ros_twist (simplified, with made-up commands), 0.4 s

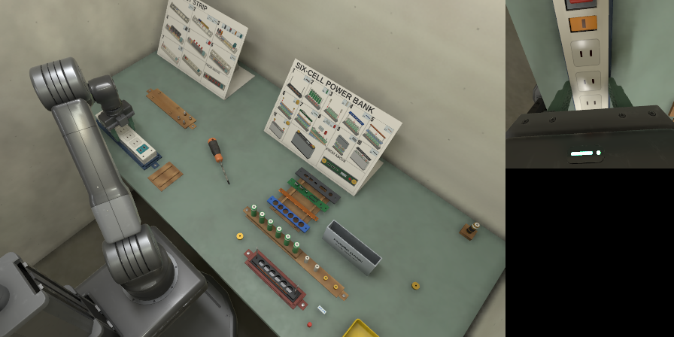R 321 502 862, 0 -1 -100, 100 1 0, 58. Base. Camera 31 -435 1944, 39 38 -84, 70 -72 1

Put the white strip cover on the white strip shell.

twist: {linear: {x: -0.001, y: 0.000, z: -0.001}, angular: {x: 0.01, y: 0.00, z: 0.00}}
gripper: {position: 0.073}
cmd_vel: {linear: {x: 0.000, y: 0.000}, angular: {z: 0.000}}
